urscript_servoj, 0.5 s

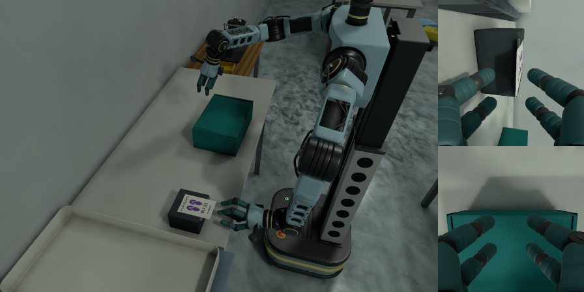R joints 70 9 -71 73 -127 91 -30, 571 -11 989, 26 -1 -97, -5 -100 0, 33, tips 18 -25 131, 19 25 131, -19 25 131, -19 -25 131. L joints 37 77 -123 89 -81 -77 -10, 351 477 834, 99 0 -17, 17 0 99, 34, tips 19 25 131, 19 -25 131, -19 -25 131, -19 25 131. Torso joints 764. Base. Camera 192 1078 1709, 21 -71 -68, -96 -28 -1
servoj([1.2270, 0.1623, -1.2350, 1.2720, -2.2090, 1.5925, -0.5236]) # right
rq_move(180) # right
set_thumb([0.018, -0.025, 0.131]) # right
set_index([0.019, 0.025, 0.131]) # right
set_middle([-0.019, 0.025, 0.131]) # right
set_ring([-0.019, -0.025, 0.131]) # right
servoj([0.6436, 1.3490, -2.1383, 1.5460, -1.4149, -1.3372, -0.1671]) # left
rq_move(178) # left
set_thumb([0.019, 0.025, 0.131]) # left
set_index([0.019, -0.025, 0.131]) # left
set_middle([-0.019, -0.025, 0.131]) # left
set_ring([-0.019, 0.025, 0.131]) # left
set_torso([0.764])
set_base([0.000, 0.000, 0.0000])

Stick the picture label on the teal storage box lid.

servoj([1.2275, 0.1638, -1.2344, 1.2720, -2.2079, 1.5929, -0.5250]) # right
rq_move(179) # right
servoj([0.6812, 1.3494, -2.1114, 1.5479, -1.4058, -1.2654, -0.1783]) # left
rq_move(203) # left
set_thumb([0.019, 0.019, 0.131]) # left
set_index([0.019, -0.020, 0.131]) # left
set_middle([-0.019, -0.021, 0.131]) # left
set_ring([-0.019, 0.020, 0.131]) # left
